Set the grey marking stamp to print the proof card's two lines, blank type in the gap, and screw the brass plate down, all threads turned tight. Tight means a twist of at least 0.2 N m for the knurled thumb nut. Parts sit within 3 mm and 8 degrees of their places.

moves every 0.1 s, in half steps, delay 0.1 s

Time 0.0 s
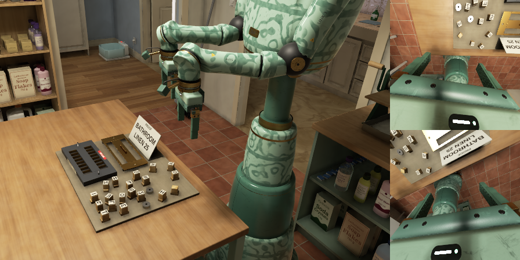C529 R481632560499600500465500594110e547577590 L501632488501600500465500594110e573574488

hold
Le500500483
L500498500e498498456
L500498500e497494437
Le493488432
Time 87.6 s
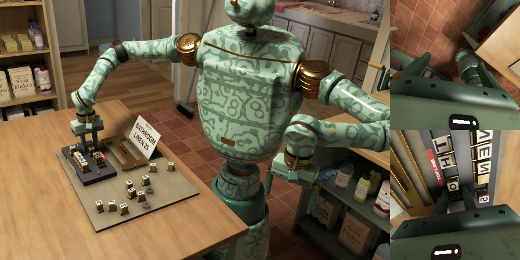C529 R405690545500600500418500443032e428610609 L571658436501600501417500556110e642607450

R513460495500490500500
R528478493500478500500
R553490488500456500500
R576496481500438500500
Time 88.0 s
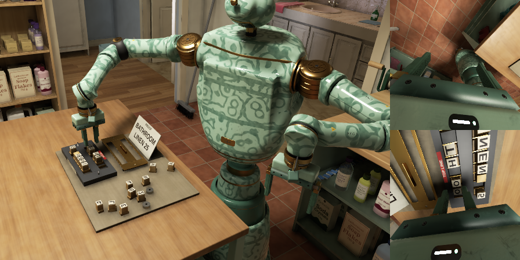C529 R409683543500600500425500433032e428608610 L571658436501600501417500556110e642607450

R594500476500424500500e496500489
R602500475500416500500
R606498473499412498500
R608500474501412497500
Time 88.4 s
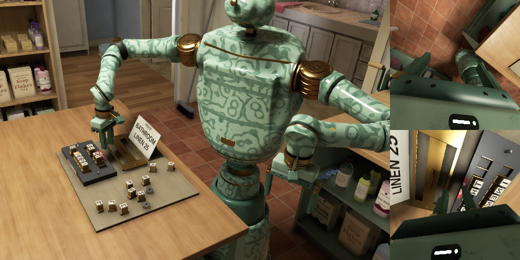C529 R429683538499600500474499403032e427609607 L571658436501600501417500556110e642608450

R606500473502414499500
R607500473500412500500
R606500473499414498500
R606500473501414497500
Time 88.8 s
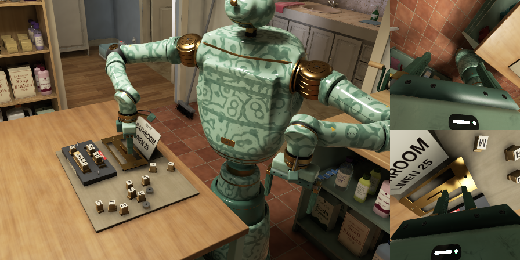C529 R452683532499600500539500408032e425615596 L571658436501600501417500556110e642608450

R606498473499414498500
R606498473499414498500
R598500476500422500500
R586502479500430500500
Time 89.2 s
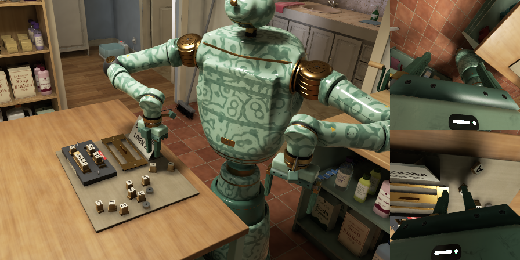C529 R474683527500600500586500449032e427623578 L571658436501600501417500556110e642608450

R562510484499448498500
R539518491499468498500
R518516497500486500500
R506506500500496500500
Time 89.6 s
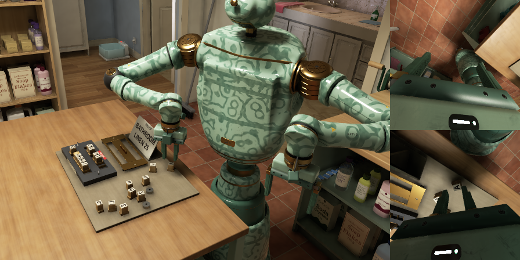C529 R486686524500600500598500480032e430628568 L571658436501600501417500556110e642608450

hold
hold
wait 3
R499500503
hold
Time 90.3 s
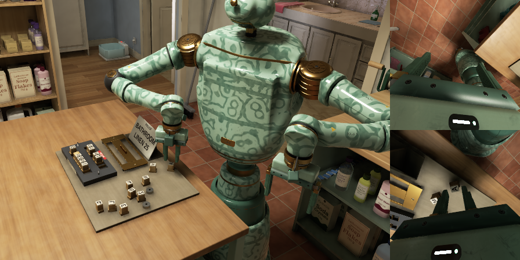C529 R486686523500600500598500481032e430628569 L571658436501600501417500556110e642608450

hold
hold
R501510502
R499522503500498500500
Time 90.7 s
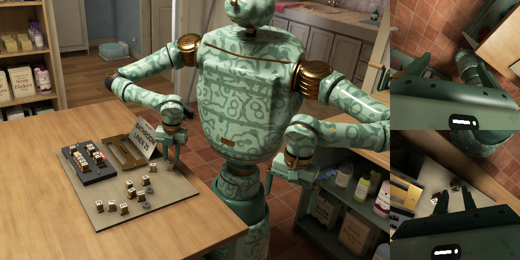C529 R486686524500600500598500481032e430628569 L571658436501600501417500556110e642608450

R499532503
R498534501
R500522500
R500508500500500500477
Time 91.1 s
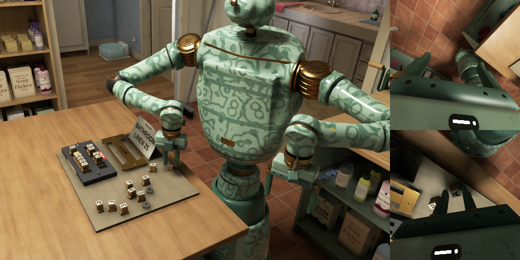C529 R486693524500600501598500482032e432632571 L571658436501600501417500556110e642608450

hold
hold
hold
R501498502
R501484502
